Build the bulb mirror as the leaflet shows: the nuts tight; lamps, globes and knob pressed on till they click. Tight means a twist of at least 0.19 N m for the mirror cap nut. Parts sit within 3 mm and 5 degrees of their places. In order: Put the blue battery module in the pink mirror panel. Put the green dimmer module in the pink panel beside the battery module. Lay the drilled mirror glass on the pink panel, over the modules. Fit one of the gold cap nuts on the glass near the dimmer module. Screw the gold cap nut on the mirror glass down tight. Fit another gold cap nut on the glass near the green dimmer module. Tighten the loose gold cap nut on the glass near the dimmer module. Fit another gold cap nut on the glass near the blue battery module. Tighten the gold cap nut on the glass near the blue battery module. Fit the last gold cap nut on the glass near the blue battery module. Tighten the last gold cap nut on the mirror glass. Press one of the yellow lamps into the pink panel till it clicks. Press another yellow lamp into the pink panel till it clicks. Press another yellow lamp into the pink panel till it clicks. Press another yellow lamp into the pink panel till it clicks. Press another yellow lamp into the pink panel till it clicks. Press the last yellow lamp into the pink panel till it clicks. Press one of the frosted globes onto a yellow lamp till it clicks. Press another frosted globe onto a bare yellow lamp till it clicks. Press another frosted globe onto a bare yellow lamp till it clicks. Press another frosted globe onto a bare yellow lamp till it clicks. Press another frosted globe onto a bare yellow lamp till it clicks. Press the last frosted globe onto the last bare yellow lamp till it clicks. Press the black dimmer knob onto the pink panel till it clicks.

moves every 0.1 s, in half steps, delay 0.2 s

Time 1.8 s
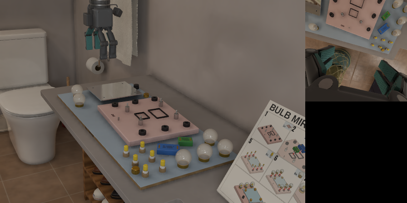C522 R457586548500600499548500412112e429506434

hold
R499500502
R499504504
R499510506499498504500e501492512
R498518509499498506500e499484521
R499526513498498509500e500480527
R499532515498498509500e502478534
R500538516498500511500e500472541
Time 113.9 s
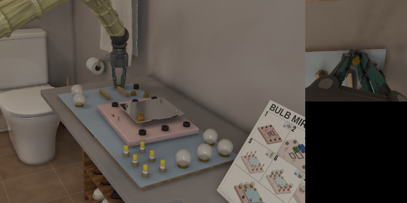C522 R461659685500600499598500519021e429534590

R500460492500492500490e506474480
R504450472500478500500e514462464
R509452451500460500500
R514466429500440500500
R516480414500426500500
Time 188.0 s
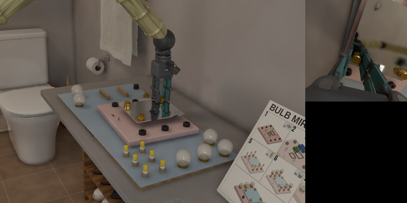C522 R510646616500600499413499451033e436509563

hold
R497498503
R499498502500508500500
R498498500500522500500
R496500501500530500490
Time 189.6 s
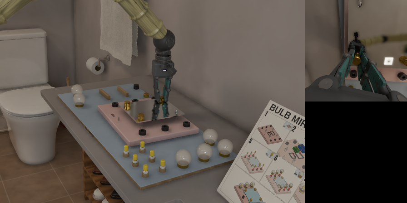C522 R510646616500600499401500484021e432509568

hold
hold
R497500503500506500513
hold
hold
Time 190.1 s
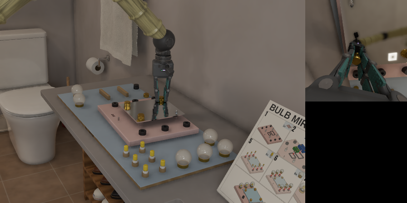C522 R510646616500600499400500492022e431509569

R500498498
R500496498500500500505
R500478500500498500500
R498462507500490500500
R493456520500468500500
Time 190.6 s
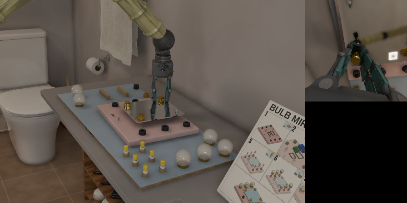C522 R510646616500600499400500494040e431509570

R486468534500446500500
R481492550500420502500e520504479
R478512561500402502500e533520482
R475520568500392500500e534530488
R473520568500390500500
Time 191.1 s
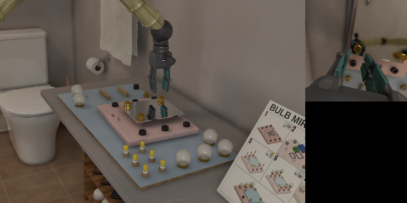C522 R506639625500600499414499448040e433508565

R473518568500392500500
R475518568502392500500
R475520568502390500500
R473520568500392500500e532548503
R474520562500400500500
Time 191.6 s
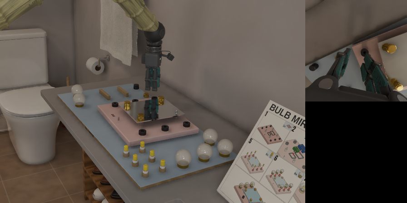C522 R500644643500600499499499400040e441518565

R480518554502414501500
R488522534500444502500
R492524516500472500500
R495516505
R498504500502498500500
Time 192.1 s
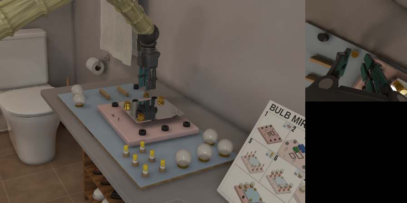C522 R495649656500600499565499424040e446527567

R500498500
hold
hold
hold
hold
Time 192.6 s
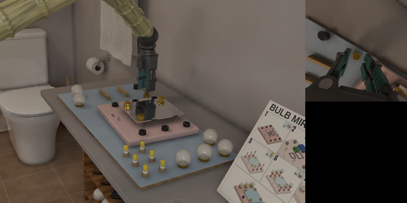C522 R494651657500600499569500427040e446528567

hold
R501500498
hold
R501500498
R500500500
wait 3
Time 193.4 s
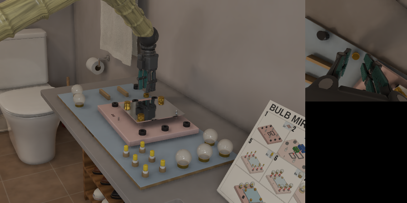C522 R494652656500600499569500427040e446528567

R500514500
R500530500
R498536500
R498528500
R498516500
R500506500500500500474
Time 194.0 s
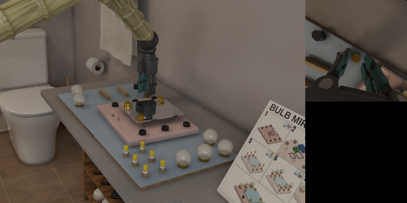C522 R495657656500600499569500427040e447531569

hold
hold
hold
hold
hold
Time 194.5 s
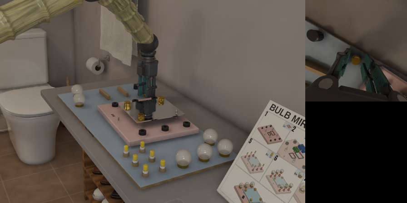C522 R494659656500600499569500427040e447533569

hold
hold
R500496500
R500476500500500500492
R500450500500498500500
R502426491500488500500e499462471
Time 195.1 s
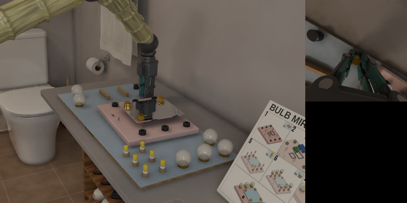C522 R494659656500600499569500427021e447533569

R507420478500474500500e508460455
R518430457500446500500e521466433
R528450436498418500500e536482417
R533474424500400500500
R534490420500396502500
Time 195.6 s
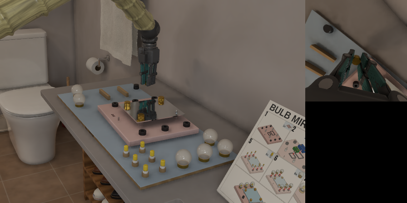C522 R497641650501600499587499451020e450522554

R534498420500394500500
R534498420498392500500e543522403
R532496420498394500500e541526404
R534498418500396500500e535526405
R534498420500396500500e528524409
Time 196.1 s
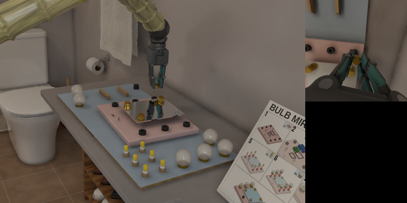C522 R506638628500600499589500545020e462527529

R531498423500398500500e525528414
R531496425500400500500e521528417
R531498425500400500500e517530418
R529498425498400500500e514532423
R529498425498400499500
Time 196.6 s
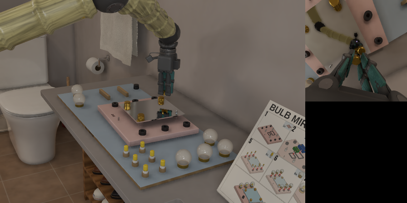C522 R515638607500600500516500599020e469534505

R529498431500406500500
R524502439500418500500
R520510454500436500500
R511520477500464500500e506522480
R504520489498484500500e504516493
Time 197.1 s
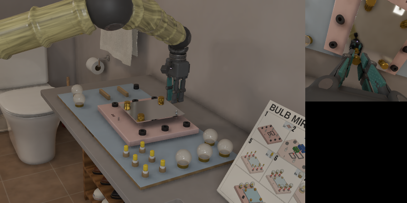C522 R523638589500600500438500578020e470540488

R499510496e501506498
R498500500e500502500
hold
hold
R499498502
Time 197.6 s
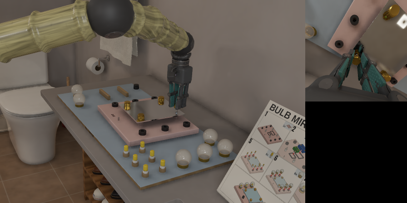C522 R524641586499600499429500570020e471542487

hold
R497498505
R495498505
R497498503
hold
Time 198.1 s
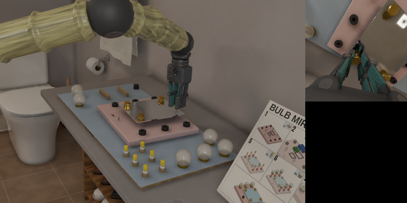C522 R524641587499600499429500570020e471542488

hold
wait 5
R500498498
hold
hold
hold
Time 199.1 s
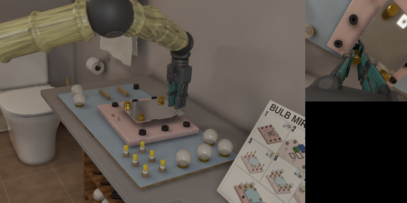C522 R524641587499600499429500570020e471542487

R498504500
R500510500
R500512500
R500514500
R498514500
R498514500
